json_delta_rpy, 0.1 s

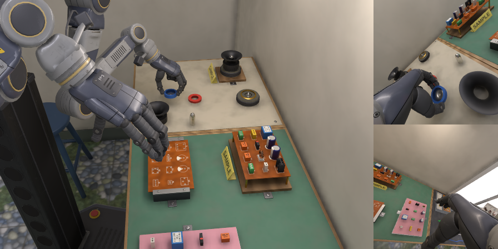R 356 -263 377, 0 0 -100, 100 0 0, 96, tips 15 -12 123, 21 106 124, 4 106 125, -13 107 122, -28 104 102. L 257 350 60, -1 0 -100, -98 -17 1, 41, tips 15 -19 125, 24 -75 125, 6 -75 125, -10 -40 60, -21 -39 54. Base. Camera 555 -681 777, -18 75 -63, 98 21 -2

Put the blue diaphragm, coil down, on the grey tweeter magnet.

{"left": {"position": {"x": 21.3, "y": 8.7, "z": 6.5}, "rotation": {"roll": -0.1, "pitch": -0.1, "yaw": -0.7}, "grip": 0.28}}
